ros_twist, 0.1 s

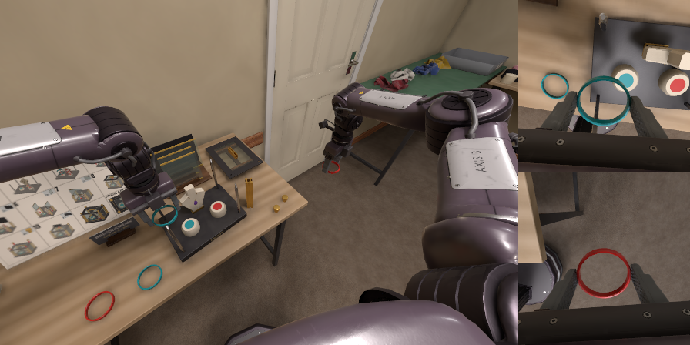R 549 -502 107, 0 0 -100, 34 -94 0, 69. L 506 114 167, -1 0 -100, 34 -94 -1, 68. Base. Head -21 46. Camera 133 -33 642, 65 -25 -72, -36 -93 0

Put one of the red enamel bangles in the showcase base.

right_twist: {linear: {x: 0.001, y: 0.004, z: 0.003}, angular: {x: 0.00, y: 0.00, z: 0.00}}
right_gripper: {position: 0.059}
left_twist: {linear: {x: 0.016, y: -0.048, z: -0.005}, angular: {x: 0.00, y: 0.00, z: 0.00}}
left_gripper: {position: 0.059}
cmd_vel: {linear: {x: 0.000, y: 0.000}, angular: {z: 0.00}}
head: {pan: 0.00, tilt: 0.00}
